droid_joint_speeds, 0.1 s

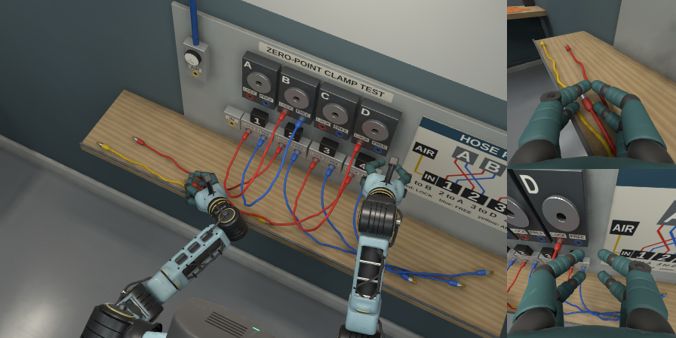R joints 53 -6 -13 95 0 -91 98, 666 -112 323, 84 11 -53, 13 -99 0, 17, tips 19 -17 131, 19 17 131, -19 17 131, -19 -17 131. L joints 23 13 -23 82 -44 -82 166, 600 358 31, 51 76 -40, 83 -56 -1, 0, tips 19 7 131, 19 -8 131, -19 -26 132, -19 10 131. Torso joints 710. Base. Camera -163 -157 1559, 48 22 -85, 44 -90 2

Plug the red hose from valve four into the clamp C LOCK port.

[0.00, 0.00, 0.00, 0.00, 0.00, 0.00, 0.00, 0.85, 0.000, 0.000, 0.000, 0.000, 0.000, 0.000, 0.000, 0.000, 0.000, 0.000, 0.000, 0.000, 0.00, 0.00, 0.00, 0.00, 0.00, 0.00, 0.00, 1.00, 0.000, -0.012, 0.004, 0.000, 0.000, 0.000, 0.000, -0.013, -0.002, 0.000, -0.023, 0.001, 0.000, 0.000, 0.000, 0.00]
